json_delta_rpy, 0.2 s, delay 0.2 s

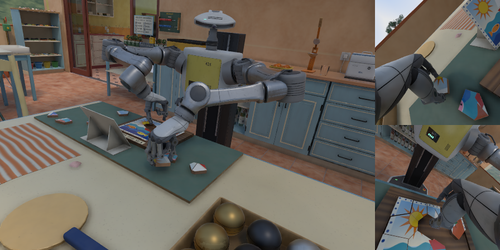R 495 21 55, -10 3 -99, -93 34 10, 33, tips 13 16 134, 16 83 136, 7 47 80, -11 43 71. L 745 261 53, 2 -1 -100, -95 30 -2, 31, tips 13 -16 134, 16 -79 135, 7 -47 74, -10 -44 65. Base. Camera 1250 690 444, -77 -52 -37, -58 81 8

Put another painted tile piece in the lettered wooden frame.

{"right": {"position": {"x": 27.6, "y": -41.0, "z": 5.8}, "rotation": {"roll": -0.3, "pitch": -0.7, "yaw": -4.2}, "grip": 0.29, "thumb": {"thumb_x": -0.3, "thumb_y": -0.9, "thumb_z": -1.0}, "index": {"index_x": -1.0, "index_y": 2.7, "index_z": 0.7}}, "left": {"position": {"x": -28.6, "y": -33.4, "z": 9.1}, "rotation": {"roll": -0.6, "pitch": -0.8, "yaw": -9.1}, "grip": 0.15, "middle": {"middle_x": 0.0, "middle_y": 0.0, "middle_z": -2.0}, "ring": {"ring_x": 0.0, "ring_y": -0.3, "ring_z": -1.0}}}
